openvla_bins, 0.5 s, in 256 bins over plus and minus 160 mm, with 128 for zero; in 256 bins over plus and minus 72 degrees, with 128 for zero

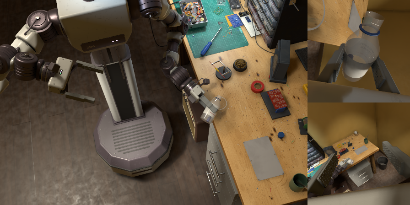R -189 -57 1184, 96 25 10, -18 87 -47, 104. L 271 44 1633, 68 72 -14, -3 -16 -99, 52. Camera 2459, -8 -50 -86

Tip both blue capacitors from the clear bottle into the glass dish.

128 128 128 128 128 128 255 131 130 127 98 99 133 122
